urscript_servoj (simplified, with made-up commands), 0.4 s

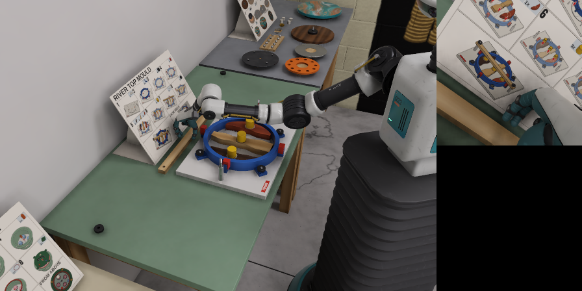R joints 40 24 55 5 -62 23, 603 -505 31, 0 0 -100, 83 -56 0, 42, tips 15 18 124, 23 75 126, 6 75 125, -10 40 66, -21 40 59. Torso joints 371. Base. Camera 741 768 970, -16 -77 -61, -98 21 -1
servoj([0.7036, 0.4222, 0.9684, 0.0786, -1.0869, 0.4089])
rq_move(143)
set_thumb([0.015, 0.018, 0.124])
set_index([0.023, 0.075, 0.126])
set_middle([0.006, 0.075, 0.125])
set_ring([-0.010, 0.040, 0.066])
set_little([-0.021, 0.040, 0.059])
set_torso([0.371])
set_base([0.000, 0.000, 0.0000])

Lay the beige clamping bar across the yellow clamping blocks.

servoj([0.7003, 0.4170, 0.9413, 0.0735, -1.0568, 0.4111])
set_little([-0.021, 0.039, 0.059])
set_base([0.000, 0.000, -0.0002])
